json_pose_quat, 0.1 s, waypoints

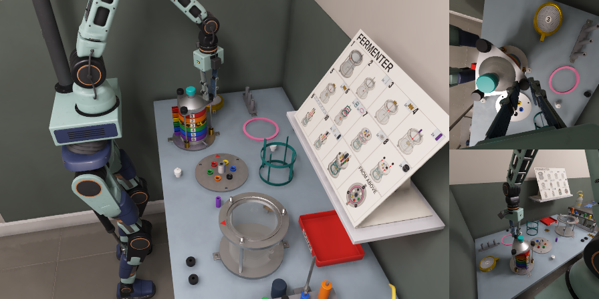R 435 65 207, 0 0 -100, 86 50 0, 25. Base. Camera 235 -1204 1065, 15 73 -67, 98 -20 0
{"arm": {"position": [0.435, 0.065, 0.207], "rotation": [0.000, 0.499, 0.867, 0.000], "gripper": 0.025}, "base": [0.000, 0.000, 0.000]}

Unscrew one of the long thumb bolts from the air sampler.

{"arm": {"position": [0.436, 0.064, 0.207], "rotation": [0.001, 0.368, 0.930, 0.000], "gripper": 0.000}}
